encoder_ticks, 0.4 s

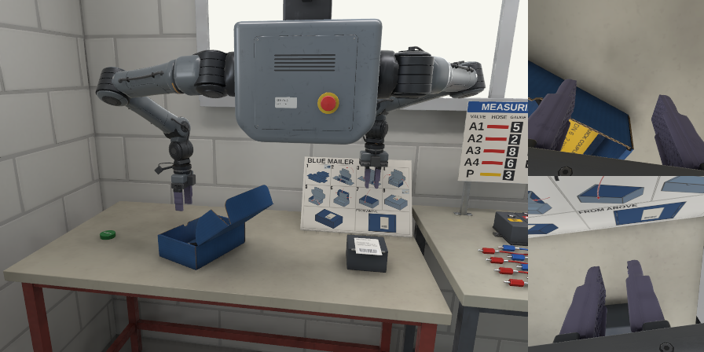R joints 89 43 -108 107 -72 -7 -30, 442 -221 202, 1 0 -100, 6 -100 0, 23. L joints 68 81 -102 106 -59 -12 20, 331 468 122, 0 0 -100, 100 -5 0, 72. Torso joints 572. Base. Camera -985 -66 599, 95 17 -26, 17 -99 0
3055,2537,818,3266,1230,1970,1701,23,2821,2970,892,3260,1381,1909,2273,72,572,0,0,2048

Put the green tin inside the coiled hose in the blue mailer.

3055,2537,818,3266,1230,1970,1701,23,2793,3027,916,3101,1410,2010,2267,76,572,0,0,2048
